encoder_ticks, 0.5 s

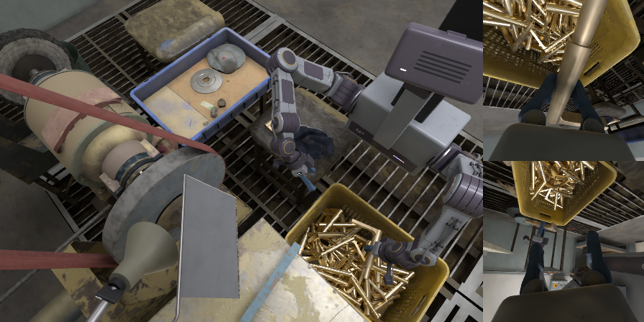R joints 134 43 51 111 28 -50 48, 344 -94 606, -20 62 -75, -77 -58 -27, 66. L joints 137 2 -13 118 -26 -24 23, 336 209 451, -7 -29 -95, 42 -88 24, 19. Torso joints 23. Base. Camera 772 67 1545, -29 -36 -89, -72 69 -5
3575,2535,2627,3315,2372,1482,2595,66,3602,2070,1901,3394,1757,1773,2304,19,23,0,0,2048

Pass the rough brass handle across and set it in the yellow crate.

3574,2535,2627,3314,2371,1482,2595,66,3293,1977,1953,3221,1842,1937,2227,0,24,0,0,2048
